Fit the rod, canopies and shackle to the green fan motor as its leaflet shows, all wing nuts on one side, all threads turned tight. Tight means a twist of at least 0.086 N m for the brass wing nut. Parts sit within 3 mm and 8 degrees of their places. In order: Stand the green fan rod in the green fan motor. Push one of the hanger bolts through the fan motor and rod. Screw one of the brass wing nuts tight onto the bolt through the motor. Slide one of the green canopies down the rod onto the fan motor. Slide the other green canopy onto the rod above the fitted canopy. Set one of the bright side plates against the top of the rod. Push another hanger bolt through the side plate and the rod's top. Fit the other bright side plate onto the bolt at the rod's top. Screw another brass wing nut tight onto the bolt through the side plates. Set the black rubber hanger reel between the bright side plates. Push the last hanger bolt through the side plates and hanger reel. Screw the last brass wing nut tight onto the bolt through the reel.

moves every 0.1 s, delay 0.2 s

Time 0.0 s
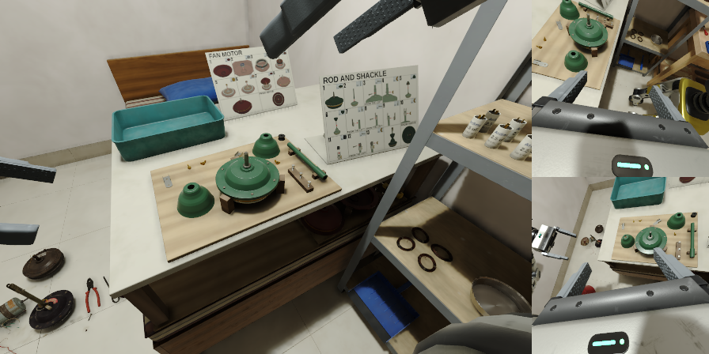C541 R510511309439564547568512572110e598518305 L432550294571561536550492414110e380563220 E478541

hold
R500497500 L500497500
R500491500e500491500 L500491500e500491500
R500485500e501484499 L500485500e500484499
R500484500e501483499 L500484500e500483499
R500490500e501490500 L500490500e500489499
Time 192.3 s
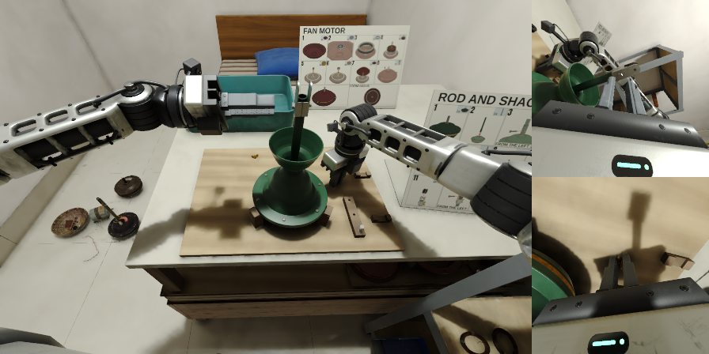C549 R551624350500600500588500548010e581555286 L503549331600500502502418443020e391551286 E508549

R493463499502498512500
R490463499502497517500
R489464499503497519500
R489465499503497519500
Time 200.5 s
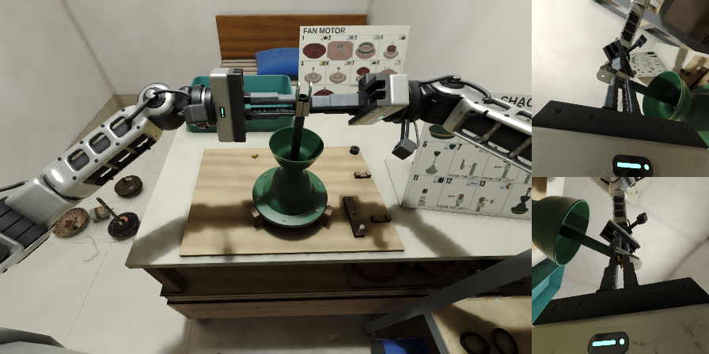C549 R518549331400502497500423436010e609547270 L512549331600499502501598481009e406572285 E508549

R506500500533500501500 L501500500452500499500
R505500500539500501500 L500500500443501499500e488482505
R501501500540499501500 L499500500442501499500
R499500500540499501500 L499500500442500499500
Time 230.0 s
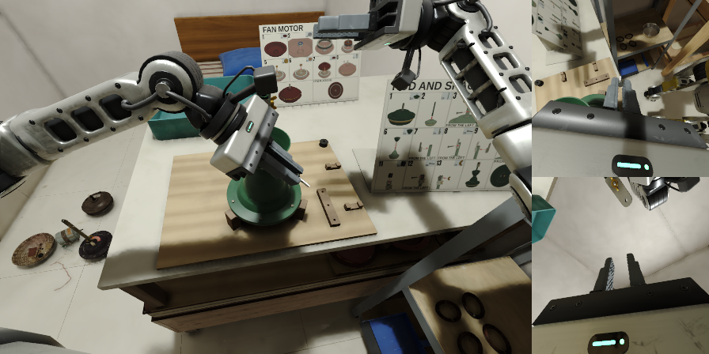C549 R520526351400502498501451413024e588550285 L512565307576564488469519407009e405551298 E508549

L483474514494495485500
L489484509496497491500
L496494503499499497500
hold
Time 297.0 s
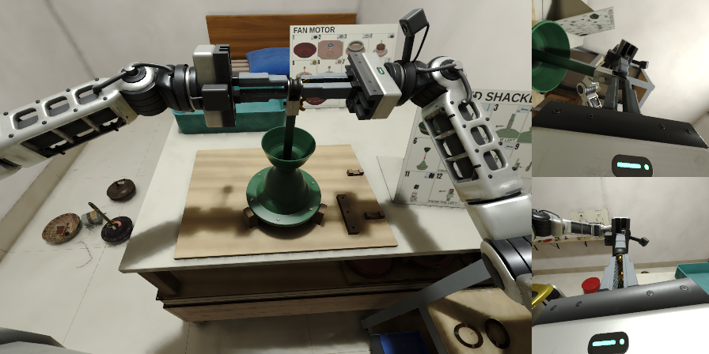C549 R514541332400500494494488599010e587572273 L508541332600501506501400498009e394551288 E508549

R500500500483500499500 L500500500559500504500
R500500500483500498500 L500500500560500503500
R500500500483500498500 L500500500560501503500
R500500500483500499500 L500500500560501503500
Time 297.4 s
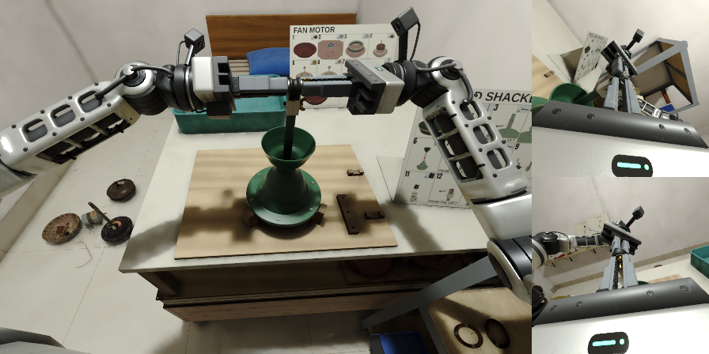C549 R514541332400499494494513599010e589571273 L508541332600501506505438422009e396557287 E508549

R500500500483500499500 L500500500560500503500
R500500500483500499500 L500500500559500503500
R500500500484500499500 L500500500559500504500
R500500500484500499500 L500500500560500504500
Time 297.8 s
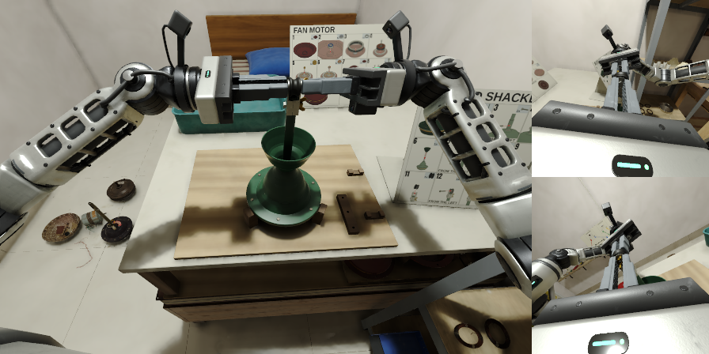C549 R514541332400500494495538592010e591570273 L508541332600500506505522403009e401566286 E508549

R500500500483500499500 L500501500560501504500
R500500500487500499500 L500501500547501503500
R500500501494500500500 L501501500523500501500
hold
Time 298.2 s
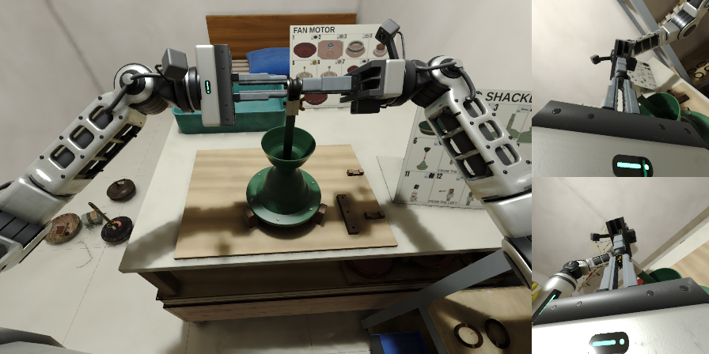C549 R513541332400500495496560580010e592568272 L508541332600501506502590456009e406572284 E508549

R500500500
hold
R502500500503500500518 L500500500486501500500
R504500500510500501500 L500500500463500498500
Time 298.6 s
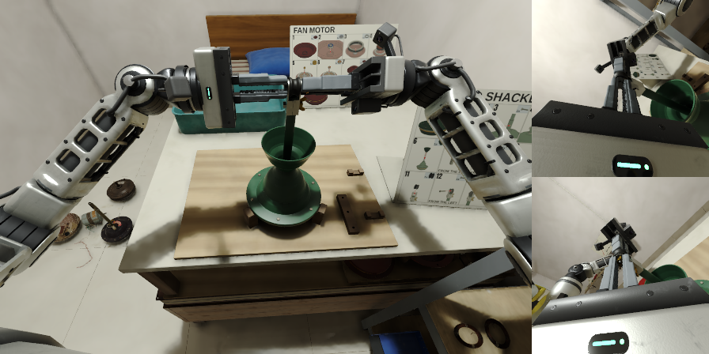C549 R514541332400500495496564577010e592568273 L508541332600500506502597475009e407574284 E508549

R505500501516500501500 L500500500446500497500e487484503
R503500500517500501500 L500500499441500497500
R501500500517500501500 L500500500440500497500
R499500500517500501500 L500500500440500496500
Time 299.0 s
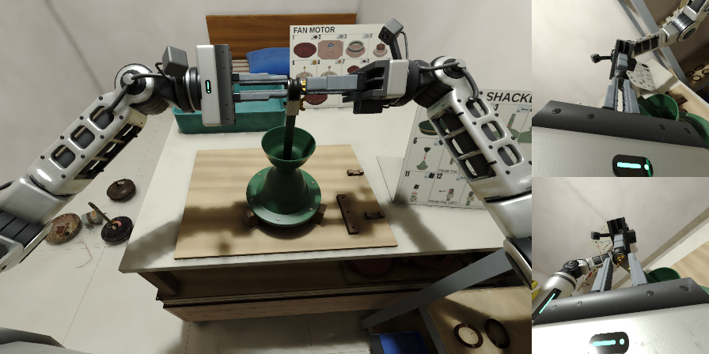C549 R515541332400500495495553584028e592569272 L508541332600500506503575434009e404571285 E508549

R499500500517500501500 L500500500440499496500
R500500500517499501500 L500500500440499497500
R501500500517499501500 L500501500440500497500
R500500500517500501500 L500501500440500496500
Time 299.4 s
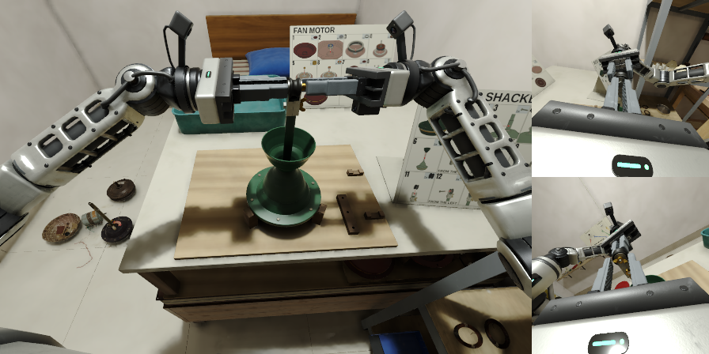C549 R515541332400500495495530595028e591570272 L508541332600500506506496400009e400564286 E508549

R499501500516500501500 L500500500440500496500
R500500500516500501500 L500500500441500497500
R501500500517500501500 L500500500441500497500
R500500500517500501500 L500501500440500497500
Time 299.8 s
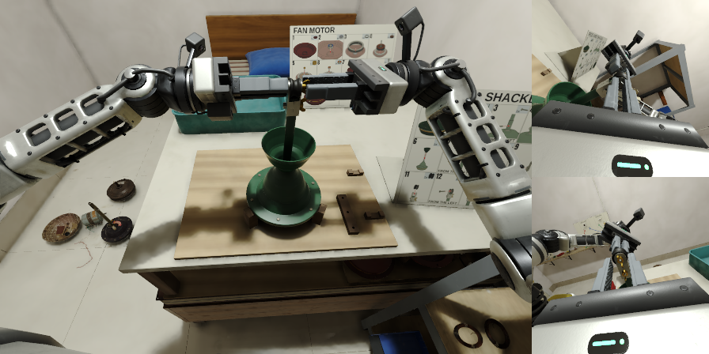C549 R515541332400500494494506600028e589571273 L508541332600500506503420440009e396557287 E508549

R499500500517500501500 L500501500440500497500
R500500500517500501500 L499500500440500497500
R500500500517500502500 L500500500440500497500
R500500500516500501500 L500500500441500497500
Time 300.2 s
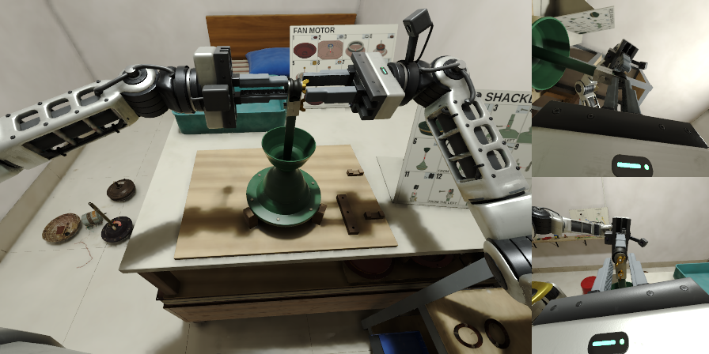C549 R515541332400500494494480598028e588572273 L508541332600500506499403524009e394550289 E508549

R500500500516500501500 L500501500441500497500
R500500500517500501500 L500501500440500497500
R498500500517500501500 L500500500440500497500
R496500500517500501500 L500500500441500497500
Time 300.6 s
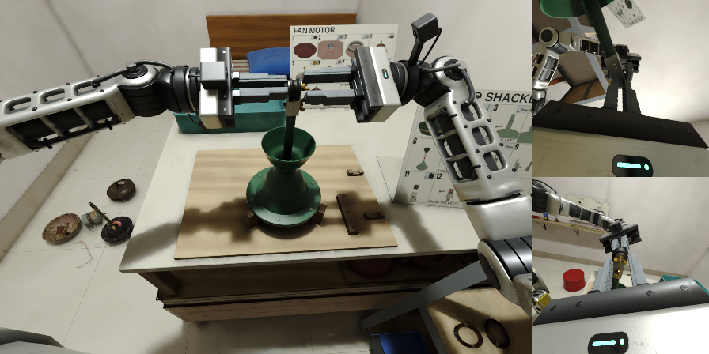C549 R515541332400500494495456590028e586573273 L508541332600500506495457590009e392543290 E508549

R495500500513500501500 L500500500454500497500
L500500500477500498500
hold
R500500500500500500500
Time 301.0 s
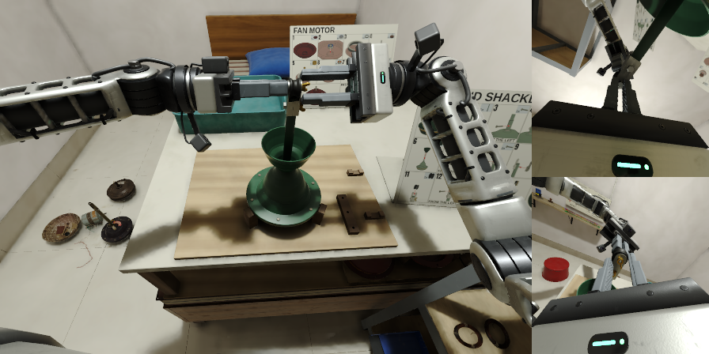C549 R514541332400500494496436577028e584574273 L508541332600500506495541591009e392537291 E508549

hold
hold
R500500500500500500472
hold
hold
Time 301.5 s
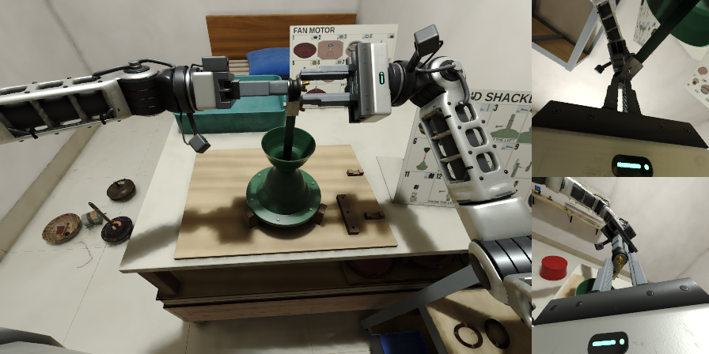C549 R514541332400500494496436576028e584574273 L508541332600500506495542591009e392537291 E508549

hold
R500500500493500500500 L500500500512500501500
R500500500480500499500 L500500500532500502500
R500500500472500498500 L500500500547500503500
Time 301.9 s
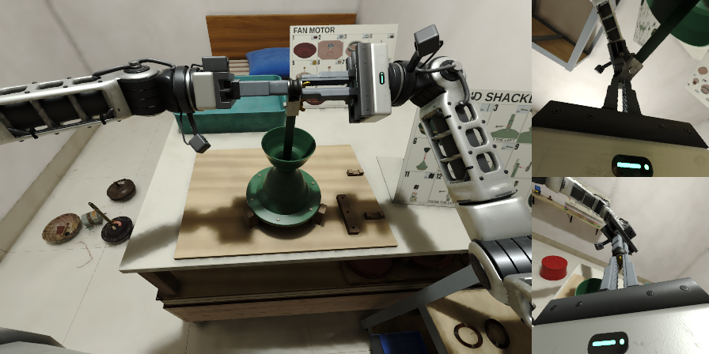C549 R514541332400500494496438579010e584574273 L508541332600500506495536593009e392537291 E508549

R499500500469500498500 L500501500552500503500
R500500500468500498500 L500501500553500503500e501509499
R500500500468500498500 L500501500553500504500
R500500500469500498500 L500501500553500504500
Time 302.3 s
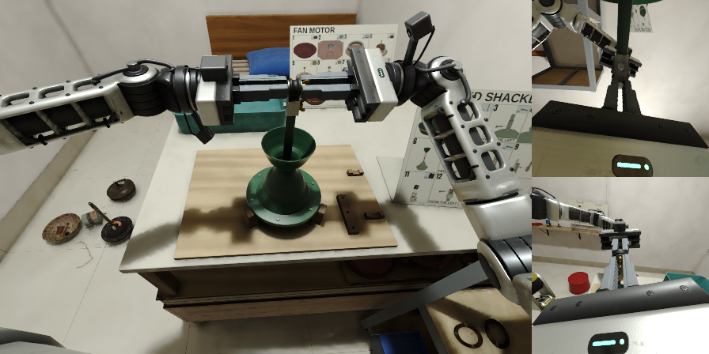C549 R514541332400500494494472596010e586573273 L508541332600500506494473596009e392541290 E508549

R500500500469500498500 L500500500553500503500
R500500500469500498500 L500500500553500503500
R500500500469500498500e503497500 L500501500552500503500
R500500500468500498500 L500501500552500503500
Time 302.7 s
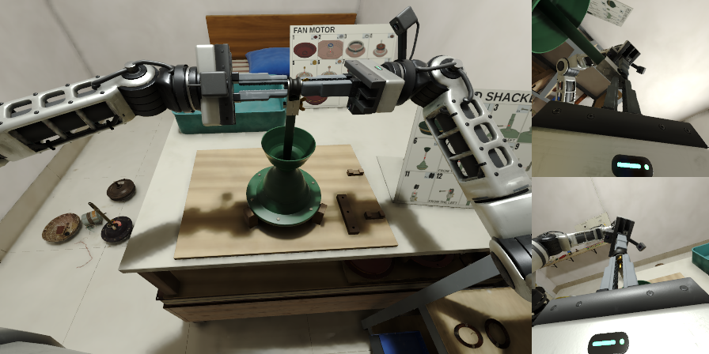C549 R514541332400500494494518598010e589571273 L508541332600500506497413549009e393545289 E508549

R500500501468500498500 L500501500553500504500
R500500501476500498500 L500501500541500503500
R500500501488501499500 L500501500520501501500
R500500500497501500500
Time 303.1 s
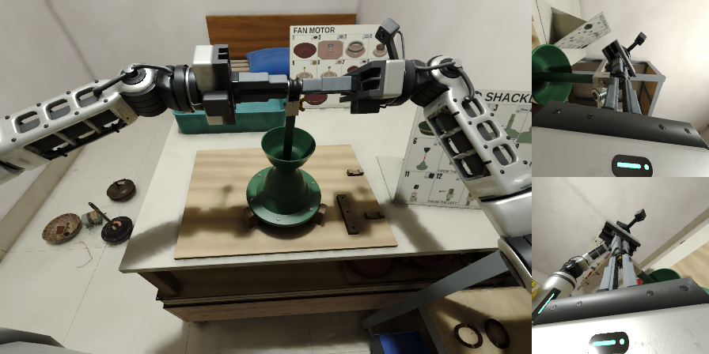C549 R514541332400500494495560580010e591569273 L508541332600500506502403475009e394552288 E508549

hold
hold
L501501500518500502500
L501501500536500503500
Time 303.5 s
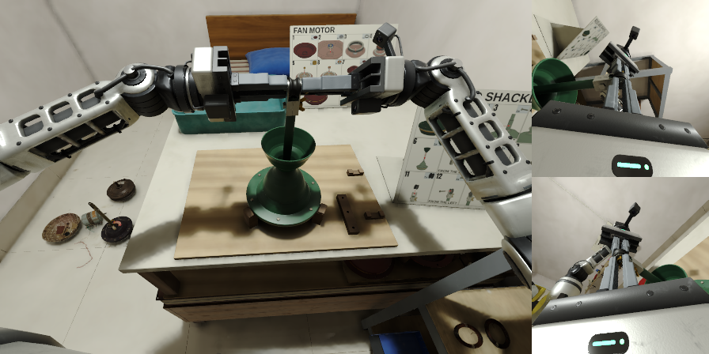C549 R513541332400500494496564577010e592569273 L508541332600500505502406465009e395554288 E508549

L500501500544500503500
L500501500541500502500
L500501500526500501500
L500500501510500501500
